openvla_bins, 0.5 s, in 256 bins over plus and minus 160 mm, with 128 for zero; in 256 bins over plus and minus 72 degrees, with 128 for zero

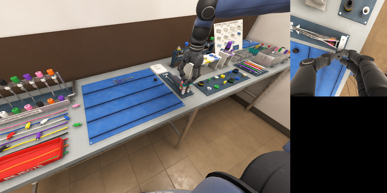R 248 -105 697, 0 71 70, 64 53 -55, 13, tips 0 -21 176, 15 15 178, -15 14 177. Base. Head -14 44. Camera 537, 0 -71 -70

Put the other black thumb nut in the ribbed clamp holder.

128 128 127 128 62 64 0 128 128 128 128 128 128 128 128 128 128 128 128 128 128
